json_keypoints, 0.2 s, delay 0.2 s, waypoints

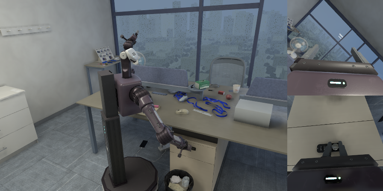R 471 -213 86, 57 42 -71, -59 81 0, 23. L 295 441 999, 56 77 30, 46 -60 65, 110. Base. Camera -386 -1378 1179, 35 86 -38, 92 -40 -5
{"right": {"points": [402.3, -262.7, 171.4, 483.2, -230.0, 86.3, 458.0, -195.6, 86.3]}, "left": {"points": [227.7, 348.4, 962.6, 325.5, 401.8, 1041.4, 265.1, 479.5, 956.5]}, "base": [0.0, 0.0, 0.000]}

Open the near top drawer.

{"right": {"points": [384.2, -276.2, 171.2, 458.7, -234.5, 86.3, 447.0, -218.3, 86.4]}, "left": {"points": [227.2, 348.5, 963.1, 325.3, 401.1, 1042.0, 265.4, 479.4, 957.2]}}
